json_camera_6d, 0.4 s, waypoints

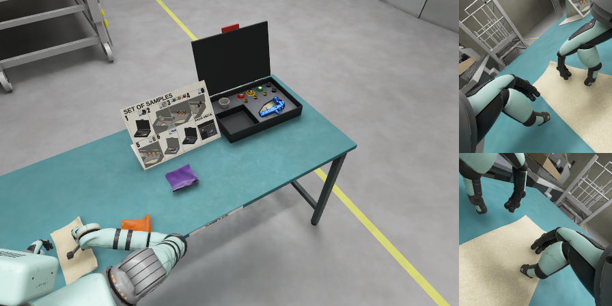R -583 354 1246, -19 71 68, -66 -61 45, 36, tips 14 16 104, 18 64 105, 3 64 106. L -666 373 1181, 16 55 82, 36 75 -56, 36, tips 13 -15 104, 18 -63 106, 3 -64 105. Base. Camera 1180, 0 -66 -75
{"right": {"position": [-0.583, 0.354, 1.246], "rotation": [-0.730, 0.362, -0.580, -0.656, -0.610, 0.445], "gripper": 0.036, "thumb": [0.014, 0.016, 0.104], "index": [0.018, 0.064, 0.105], "middle": [0.003, 0.064, 0.106]}, "left": {"position": [-0.666, 0.373, 1.181], "rotation": [0.921, -0.382, 0.077, 0.357, 0.746, -0.562], "gripper": 0.036, "thumb": [0.013, -0.015, 0.104], "index": [0.018, -0.063, 0.106], "middle": [0.003, -0.064, 0.105]}, "base": [0.000, 0.000, 0.000]}

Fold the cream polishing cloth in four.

{"right": {"position": [-0.569, 0.350, 1.255], "rotation": [-0.730, 0.364, -0.579, -0.656, -0.610, 0.444], "gripper": 0.036, "thumb": [0.012, 0.015, 0.104], "index": [0.018, 0.064, 0.105], "middle": [0.003, 0.064, 0.106]}, "left": {"position": [-0.666, 0.373, 1.181], "rotation": [0.921, -0.382, 0.078, 0.357, 0.746, -0.562], "gripper": 0.036, "thumb": [0.013, -0.016, 0.104], "index": [0.018, -0.064, 0.105], "middle": [0.003, -0.064, 0.105]}, "base": [0.000, 0.000, 0.000]}
